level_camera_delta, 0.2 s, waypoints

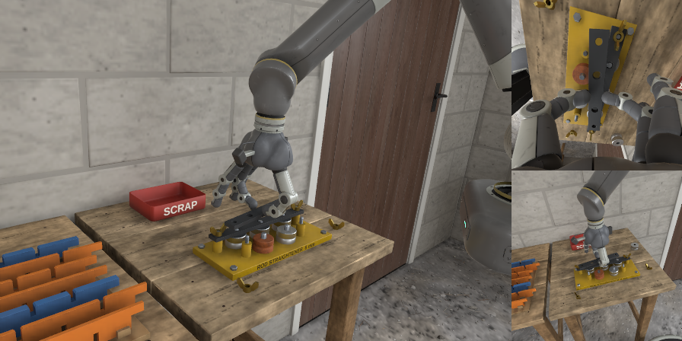R 33 347 823, -3 100 3, -78 -4 62, 17, tips 0 -22 159, 30 95 176, 0 18 160, -30 95 176. Base. Camera 436, 2 30 95, 100 -7 0

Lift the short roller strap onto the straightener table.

R451498510501478502485t500518488i500500500m500473483r500500499
